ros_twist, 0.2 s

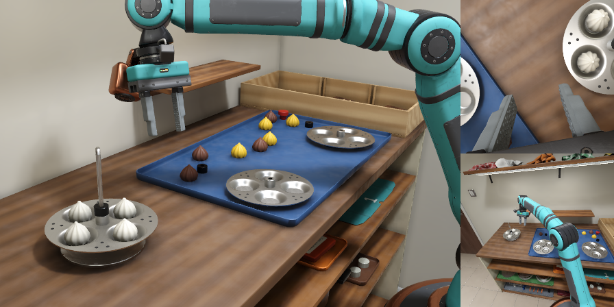R 537 633 187, -27 6 -96, 20 98 0, 50. Camera -189 1239 492, 63 -69 -35, -73 -69 3

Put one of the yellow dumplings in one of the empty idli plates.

twist: {linear: {x: 0.027, y: -0.190, z: -0.047}, angular: {x: -0.01, y: -0.15, z: 0.64}}
gripper: {position: 0.050}
